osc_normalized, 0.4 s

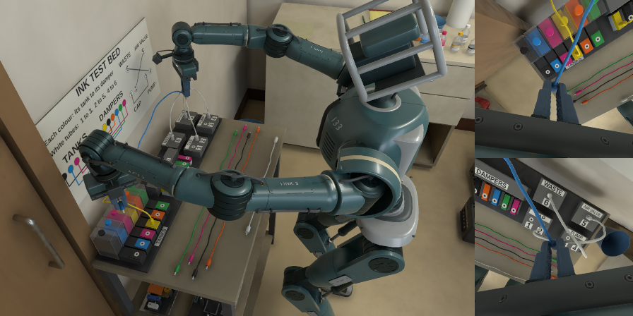R 635 -142 234, 6 4 -100, 66 -75 0, 10. L 617 354 233, 4 -5 -100, -73 -69 0, 10. Base. Camera 142 836 986, 22 -67 -71, -96 -28 -3

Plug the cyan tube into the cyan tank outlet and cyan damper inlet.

[0.206, 0.445, -0.106, 0.189, -0.267, -0.320, 1.00, 0.241, -0.014, -0.083, -0.210, -0.250, 0.272, 1.00, 0.000, 0.000, 0.000]
